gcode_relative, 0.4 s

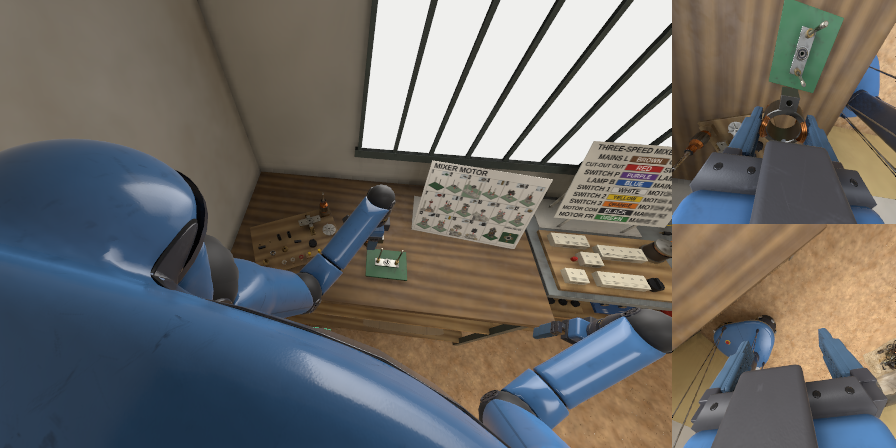R 452 -441 202, 0 0 -100, 0 -100 0, 94. L 506 136 173, 0 1 -100, -89 -46 0, 59. Base. Head 30 58. Camera 91 35 921, 46 27 -85, 50 -87 0

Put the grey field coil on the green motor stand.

T2 G91 G1 X11.6 Y-65.6 Z-5.0 A0.1 B-0.2 C-3.3 S49.3
